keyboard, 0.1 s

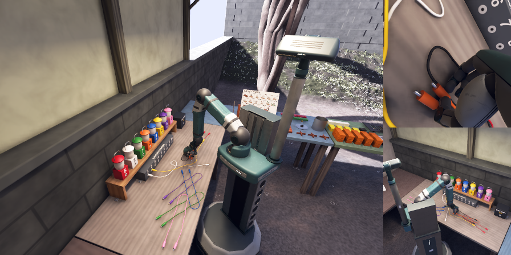R 4 990 1198, 26 95 19, -92 18 35, 1, tips 17 35 106, 19 59 107, 6 44 75. Base. Camera 1752, 1 51 86, 100 -2 0

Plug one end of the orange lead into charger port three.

> a5 f1 i1 j1 x1
